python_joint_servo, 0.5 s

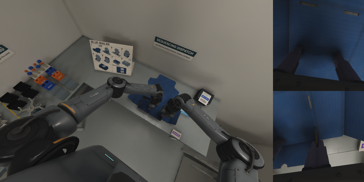R joints 65 21 -97 79 -75 -13 -33, 425 -107 876, -15 0 -99, 0 -100 0, 3. L joints 58 4 -96 55 -65 -21 48, 468 17 815, 0 0 -100, 100 0 0, 79. Torso joints 558. Base. Camera 210 30 1667, 33 20 -92, 53 -85 0
right.servo_j([1.131, 0.367, -1.686, 1.377, -1.301, -0.220, -0.578])
right.gripper.move(0.003)
left.servo_j([1.020, 0.063, -1.674, 0.960, -1.130, -0.367, 0.844])
left.gripper.move(0.079)
torso.move(0.558)
base.move(0.000, 0.000, 0.000)

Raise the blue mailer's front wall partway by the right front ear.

right.servo_j([1.125, 0.269, -1.706, 1.125, -1.292, -0.117, -0.716])
right.gripper.move(0.005)
left.servo_j([1.004, 0.060, -1.687, 0.946, -1.105, -0.367, 0.826])
left.gripper.move(0.080)
torso.move(0.556)
